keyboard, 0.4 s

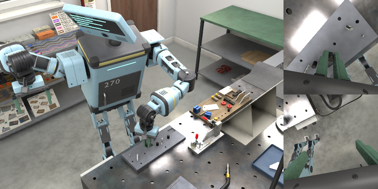R -452 700 884, 0 100 0, -88 0 -48, 110. L 6 1045 984, 1 100 0, -94 1 35, 12. Base. Camera 1125, -1 59 80, 100 2 0

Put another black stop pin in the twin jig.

L> a10 f22 s7 x12
